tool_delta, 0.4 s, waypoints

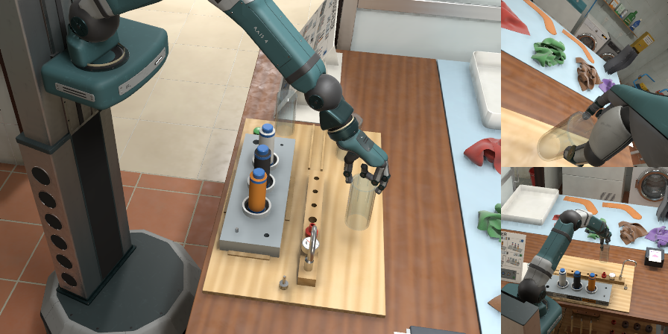R 273 895 968, 0 100 0, 88 0 -47, 33, tips 15 14 125, 15 81 125, 6 44 67. Base. Camera 1096, 2 66 75, 100 -3 0

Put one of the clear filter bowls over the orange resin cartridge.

R481413444500501504485t501517498i501483498m500501497 B500500500
